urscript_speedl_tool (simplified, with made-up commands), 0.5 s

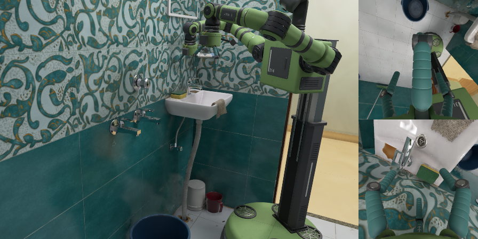R 72 213 1721, 6 97 25, 48 19 -85, 96. L 135 151 1262, 0 100 0, -33 0 95, 102. Camera 1290, 1 30 96, 100 -4 0

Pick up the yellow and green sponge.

right: speedl(in_tool([-0.103, 0.010, 0.118, 0.48, 0.34, -0.39]), a=5)
right: rq_move(15)
left: speedl(in_tool([0.000, 0.000, 0.000, 0.00, 0.00, 0.00]), a=5)
left: rq_move(0)
